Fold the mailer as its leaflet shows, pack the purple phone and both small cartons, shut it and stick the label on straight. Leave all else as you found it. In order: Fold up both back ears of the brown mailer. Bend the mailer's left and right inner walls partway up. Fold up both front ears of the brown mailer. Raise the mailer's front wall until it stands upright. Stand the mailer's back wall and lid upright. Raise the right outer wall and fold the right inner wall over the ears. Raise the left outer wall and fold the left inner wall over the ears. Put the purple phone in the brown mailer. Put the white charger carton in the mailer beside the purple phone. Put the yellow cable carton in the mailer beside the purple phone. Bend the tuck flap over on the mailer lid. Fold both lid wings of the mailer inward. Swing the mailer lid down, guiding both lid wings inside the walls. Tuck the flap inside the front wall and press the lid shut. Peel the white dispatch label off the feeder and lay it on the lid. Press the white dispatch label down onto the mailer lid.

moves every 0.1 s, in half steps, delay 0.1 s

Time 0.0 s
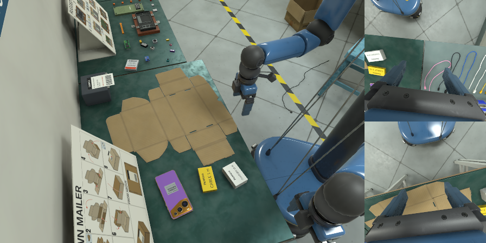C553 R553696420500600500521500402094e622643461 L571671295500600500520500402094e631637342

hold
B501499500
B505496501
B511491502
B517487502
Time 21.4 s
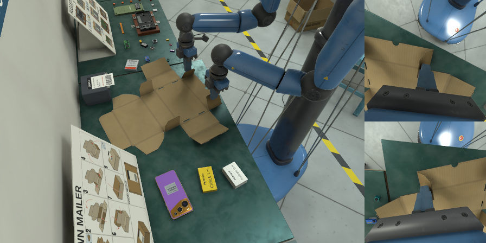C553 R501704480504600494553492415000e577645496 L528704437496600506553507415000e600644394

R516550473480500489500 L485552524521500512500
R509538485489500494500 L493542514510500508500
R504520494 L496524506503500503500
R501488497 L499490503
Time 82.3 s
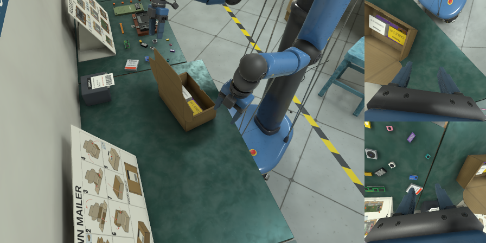C553 R462684516484591462569482430050e550644540 L533676393480598508573521435065e602644437

B495476514
B497484510
B498492505
hold
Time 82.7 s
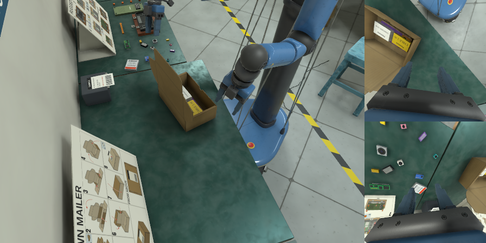C553 R458684521486591461572482433050e545644548 L535676401479598507576521438065e602644448

hold
hold
hold
hold
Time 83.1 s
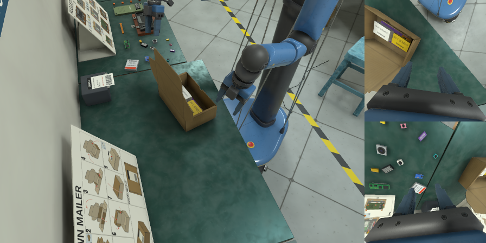C553 R458684521486591461572483433050e545644548 L535676400479598508576521438065e602644448

R502498499500500500460 L496498500501500502460
R510482478496504500460 L483498486506506508460
R522462451490508498460 L467496471511512515460
R531444429486510498500 L448492453517518523500
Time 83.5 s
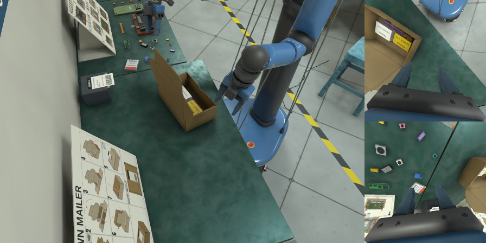C553 R459682519486591460571482432050e546644548 L533676400477597510574524437065e601644447

R538434415481512498460 L432490443520522530460
R538430410481512498467 L428488438522522534463
R538428410481512498500 L432486443521522532500
R538428410479514498500 L444488453517518527500
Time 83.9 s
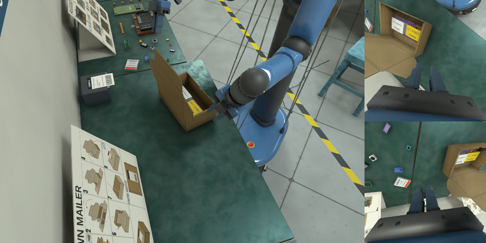C553 R466671505484586452566473429011e550644548 L522674390463589525559544433025e592640433

R536432409479512497500 L458490466514514520500
R531436405484506494500 L479494483
R524442399488500492500
R517450393493492490500 L500500500498500501500
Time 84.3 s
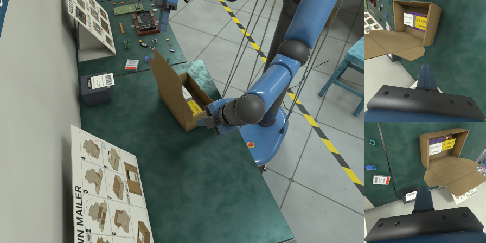C553 R475654482481579442558461428000e550644546 L511672380452577541541562433000e585635421

R512456391496488486500
R509458388496486486500 L500500500
R506462387497486488500
R503470386498488490500
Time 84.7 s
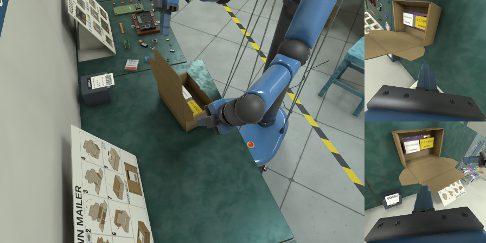C553 R479645461491578439558454433000e537641534 L511672380451577541541561432000e585635421

R501482390499490492500
R499494406
R496504429
R497506464
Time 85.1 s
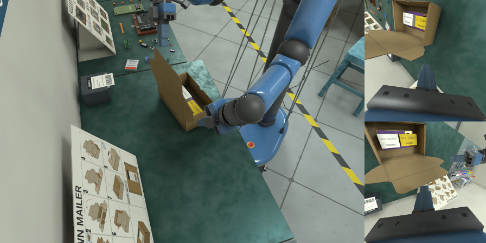C553 R480639434502578438560450438000e528634520 L511672380451577541541561432000e585635421

R498502490
hold
hold
R499500503
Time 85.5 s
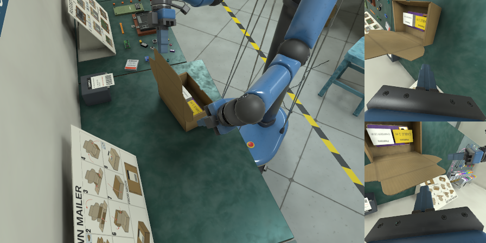C553 R480640429501578437561449439000e527633517 L511672380451577541541561432000e585635421

hold
L499500498
R499500503
L500500500
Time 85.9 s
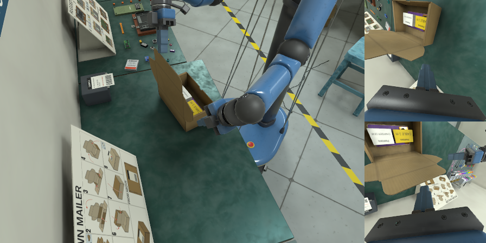C553 R480640430501578437561449439000e527633517 L511672380451577541541561432000e585635421

hold
R500498500
hold
R500508500 L496504500
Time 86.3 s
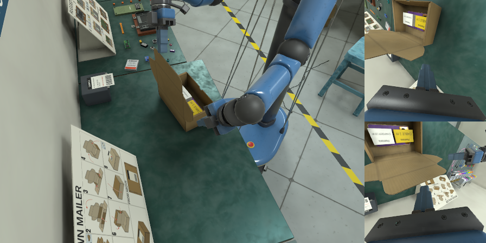C553 R479640430501578437561449439000e527633517 L511672380451577541541561432000e585635421

R499522503 L488514497
R502530505 L487516495
R504524505
R510518507
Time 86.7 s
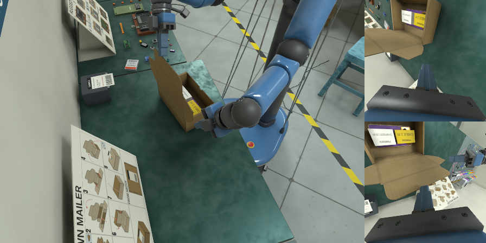C553 R480645431501578437561449439000e528634519 L509675379451577541541561432000e584634420

R520516511
R524520513
R524524513
R521528512
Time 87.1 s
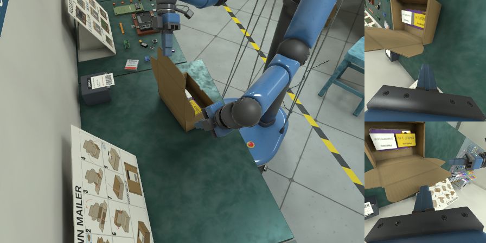C553 R483646433501577436561449439000e531636522 L509674379451577541541561432000e584634420

R524530513
R530536517
R533546520504500498500
R532560518
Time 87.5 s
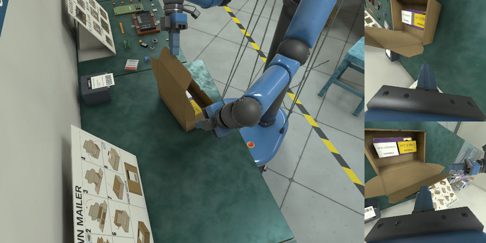C553 R490649437501577436561449439000e536639526 L510674380451577541541561432000e584634420

R526566514
R518568510
R506570504
R497562497
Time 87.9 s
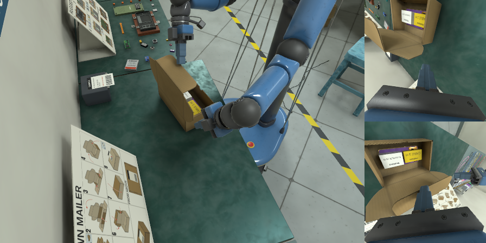C553 R494661439501577437561449439000e543642533 L509675379451577541541561432000e584634420

R488548492
R494526507
R517506536
R515496568501502497500
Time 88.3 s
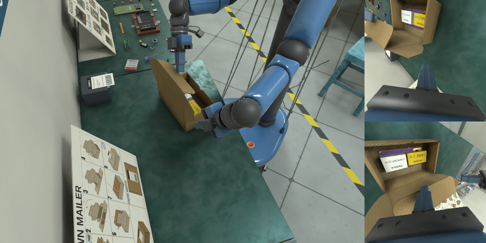C553 R494671440501577437561449439000e544643535 L509675379451577541541561432000e584634420

R495496590502502495500
R470498597500504491500
R449502596500506489500
R438506590501506488500
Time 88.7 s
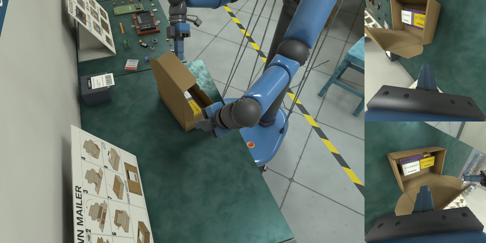C553 R491670459504577437557446438000e550644543 L509674379451577541541561432000e584634420

R434508587503504488500
R429506581501504488500
R420506571501506487500
R413508542502506486500
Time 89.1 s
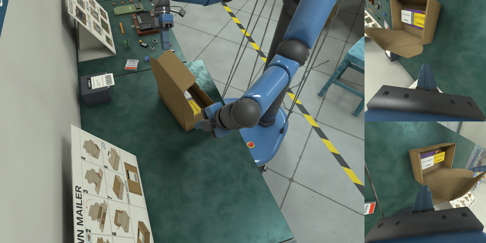C553 R475672477509577437549442435000e545644544 L509675379451577541541561432000e584634420

R406510496503506488500
R411510468503504492500
R431508463502504495500
R459504473500502496500
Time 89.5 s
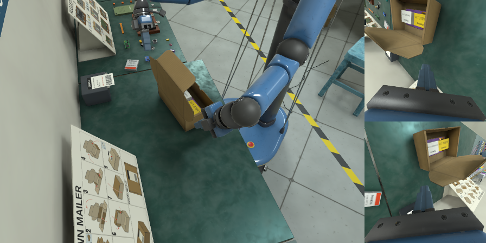C553 R456674476513577438542439433000e526638539 L509675379451577541541561432000e584634420

R483500488
hold
hold
hold
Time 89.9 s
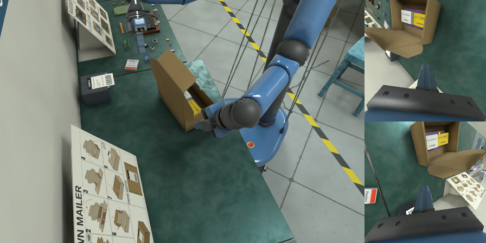C553 R453675473514577438541438433000e520635536 L509675379451577541541561432000e584634420

hold
hold
R501500497
hold
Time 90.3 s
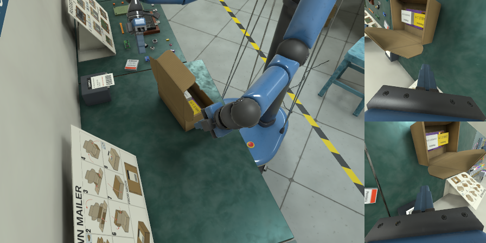C553 R453675473514577438541438433000e520636536 L509675379451577541541561432000e584634420

hold
hold
R512498488 L496498515
R523496474500502500500 L492496530
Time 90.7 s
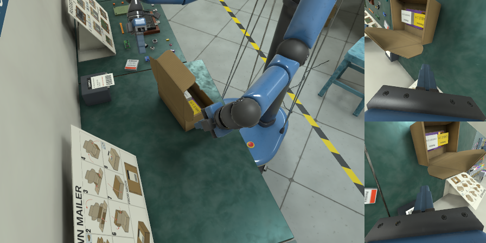C553 R453675473514577438541438433000e520636536 L509674380451577541541561432000e584634420

R526498471 L490498535
R524498476 L491498533
R520500482 L495500527
R516500486 L497500521
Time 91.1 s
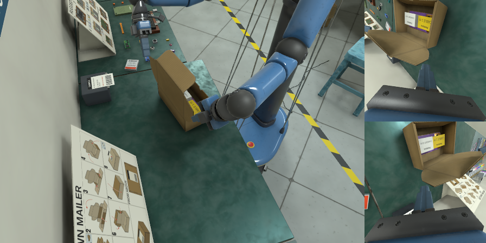C553 R459674467513577438540438432000e524637535 L507674387451577541541561432000e585636424

R511500491 L499500516
R509500496 L503500512
R514500502 L509500509
R520500506 L513500514
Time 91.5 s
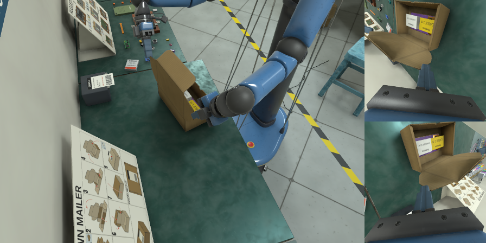C553 R461674466513577438540438432000e526638535 L507674390451577540541561432000e586637427

R525500506 L520500520
R533500505 L522500525
R544500504 L525500535503502501500
R552500498 L525500546
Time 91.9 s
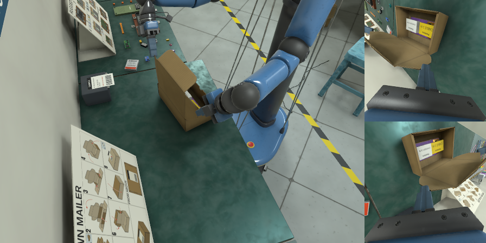C553 R466674468513577438540439432000e530640537 L511674393451578540541561432000e589639430

R560500486 L518500558
R561502475 L507502565
R554502460 L493502567
R543502450 L478502563
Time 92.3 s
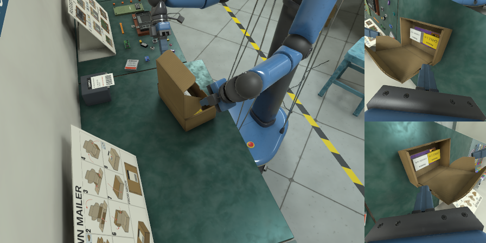C553 R477674465513577438540438432000e539642539 L514674404451577541540562432000e595642439

R527500448 L470502549
R512500459 L472500530
R499500498 L496500502
R488500536 L525500473
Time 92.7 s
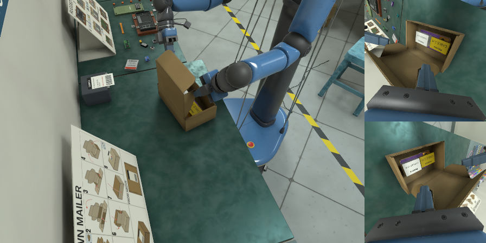C553 R484674455513577438540438432000e541642538 L509674415451577541540562432000e596643443

R474500558 L536500449
R458498563 L533500432
R450498555 L523498430
R451496542 L512496435
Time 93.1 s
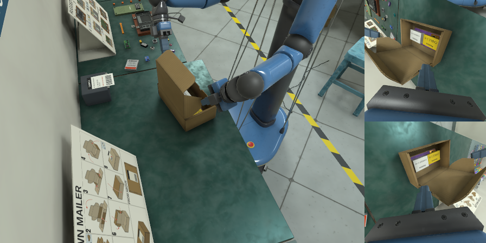C553 R477674468513577437540438433000e540642540 L516674403451577542540562433000e596642440

R453496523 L494496448
R458494504 L483494462
R475496498 L486496478
hold
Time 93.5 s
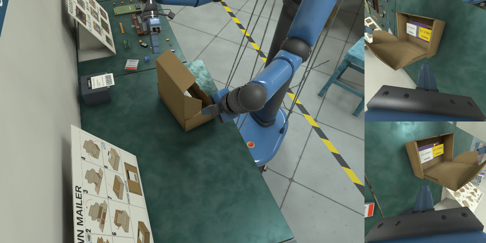C553 R467673471513577437540438433000e533641539 L515673392451577542540562433000e591640432

hold
hold
L501498502
R498500496 L496498502
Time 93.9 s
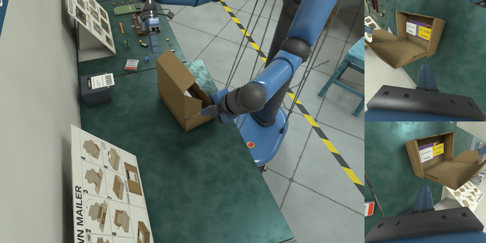C553 R467673471513577437540438432000e532640539 L515673392451577542540562433000e591639431

R489498476 L473496503
R481494454 L451494509
R492494440 L444494526
R508494435 L448496541
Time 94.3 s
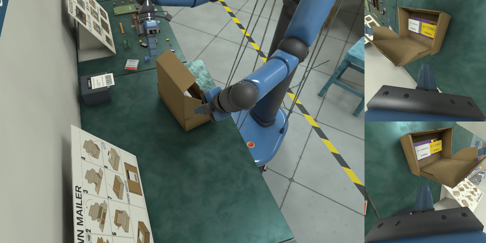C553 R465672464513577437540438433000e529639536 L508673394451577542540562433000e588639430

R517496446 L463496543
R522496461 L478496539
R519498474 L487496530
R515498480 L490498522
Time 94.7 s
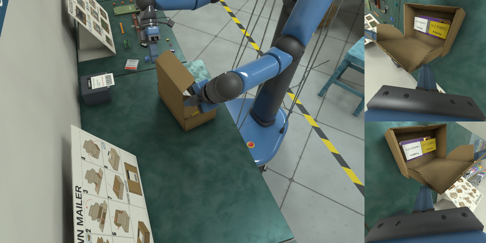C553 R469672454513577438540438432000e528638532 L500672402452577541540562432000e585639432

R513500490 L497500517
R517504499 L507502515
R530508508 L521506521
R545512517 L536512530
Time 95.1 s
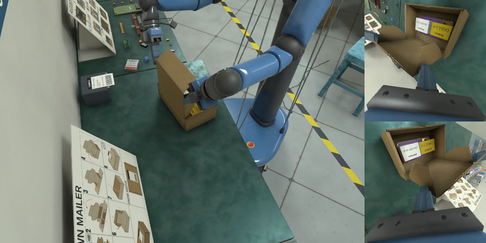C553 R471672453512577438540439432000e530639532 L500672405451577541541561432000e586639434

R559524524 L550524539
R568538528 L557538544
R567552527 L555552543
R557560520 L546560538
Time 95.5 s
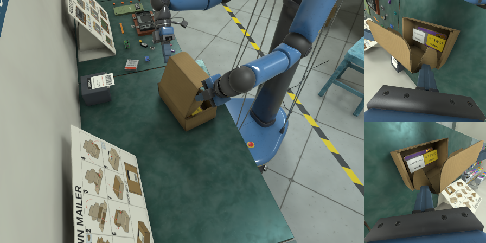C553 R481675459512577437540439432000e540642538 L510675410450577540540561432000e595643442

R547568516501496497500 L536568532
R538572511 L528572529
R528564505 L519564522
R520550500 L510550517
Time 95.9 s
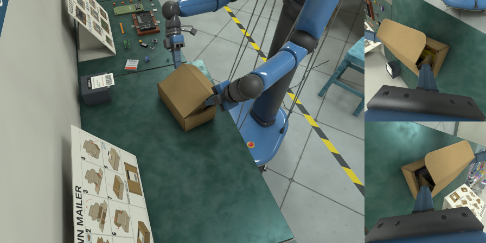C553 R491690465512577438541439432000e550644545 L520690417451577540541561432000e604644450

R512530497 L503530512502500499500
hold
hold
hold
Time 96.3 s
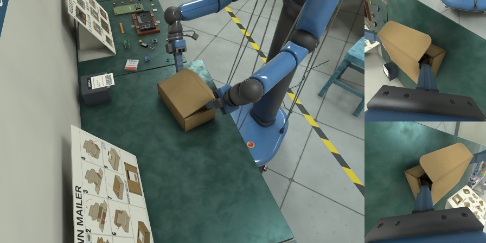C553 R492695466513577438541439432000e552644546 L521695418451577540541561432000e606644451

R502500504 L502502499
R497498512 L507498492
R489494520 L512494479
R487488530500500500500 L512492473499502498500
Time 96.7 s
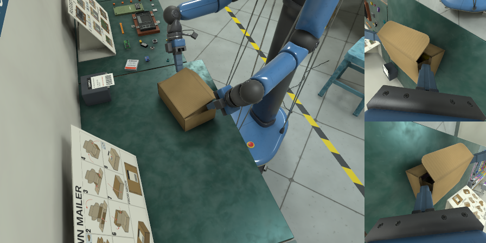C553 R492694467513577438541439432000e552644546 L523694416451577541541562433000e605644451

R509474533503502512500 L491496475493508485500
R537458534504504524500 L468506484489512470500
R559446539506504532500 L460514490486514465500
R569440537507504539500 L464520492488512468500
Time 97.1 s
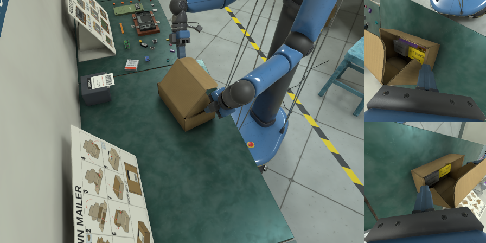C553 R496687475503580439547445430000e559645551 L519695412466585539545551427000e599644445

R575448501498498543500 L477528497492508482500
R574462460484490547500 L490532502
R567478426474486545500 L499522503
R559490407470484540500
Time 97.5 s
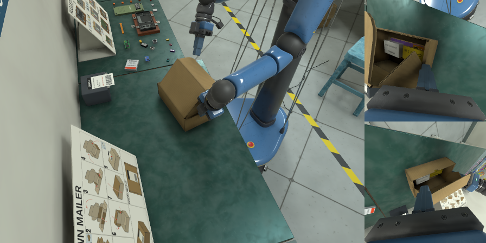C553 R512677472479572434564460435000e576640569 L515699411478590537546543422000e590641439

R545496409474484534500
R534498430480486524500
R519498460488492512500
R506500484
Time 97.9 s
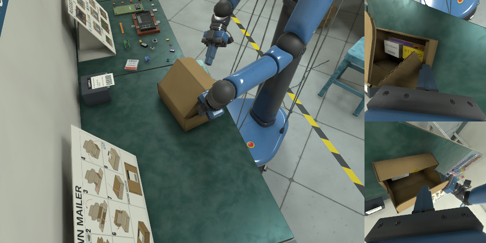C553 R522676456472554421579465449000e569640576 L515699411478590537546543423000e589641439

hold
hold
hold
hold
R495502498
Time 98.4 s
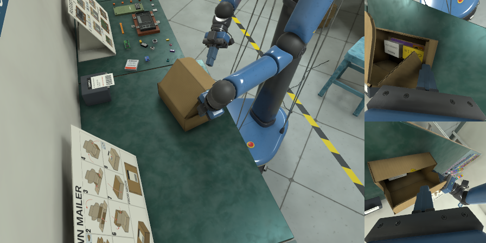C553 R522676456472553420579465450000e568640576 L515699411478590537546543423000e589641439

R494502496
hold
hold
hold
R490490493504500494500
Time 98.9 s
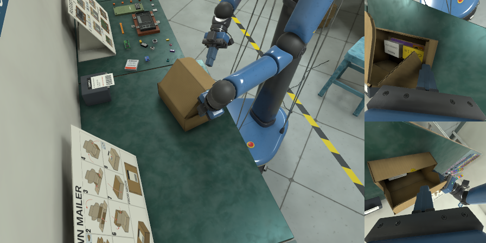C553 R522676455472553420579465450000e568640576 L515699411478590537546543423000e589641439

R482482489506500489500
R473486484508500488500
R469494481507500490500
R472502482504502494500
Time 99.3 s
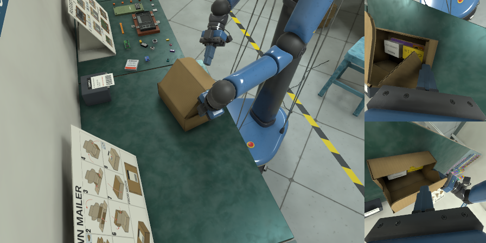C553 R519673454476558422577462448000e568641571 L515699411478590537546543423000e589641439

R477514488500502500500
R486536493492500512500
R491556495487500524500 L499520503
R491572495488500523500
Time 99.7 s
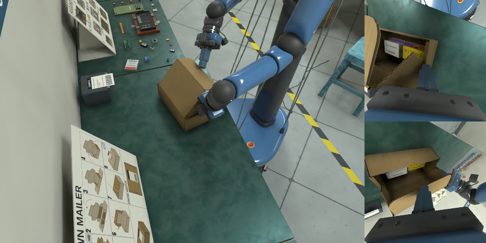C553 R515677451475556421577463448000e567642567 L515699411478590537546543423000e589641439

R488578492495500513500
R482560490509500485500
R482534490523500459500
R488520492531500447500
